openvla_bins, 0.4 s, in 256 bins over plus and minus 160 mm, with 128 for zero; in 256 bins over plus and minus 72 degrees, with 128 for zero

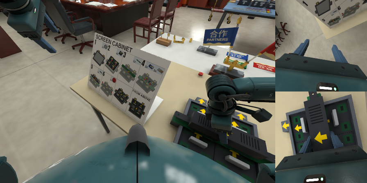R 319 150 398, 44 76 47, -51 64 -57, 58. L -306 -188 388, -8 24 97, 9 97 -23, 77. Base. Head 0 49. Camera 476, 0 -66 -75

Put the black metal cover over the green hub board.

128 131 132 128 128 128 111 128 128 128 128 128 128 180 128 128 128 128 128
